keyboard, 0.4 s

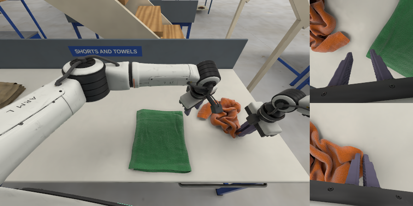R 409 542 288, -1 99 10, 8 10 -99, 8. L 170 455 359, 11 95 28, -84 24 -48, 45. Base. Head 9 49. Camera 1361, 0 75 66, 100 0 0

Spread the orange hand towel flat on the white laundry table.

R> r20 x1 L> r1
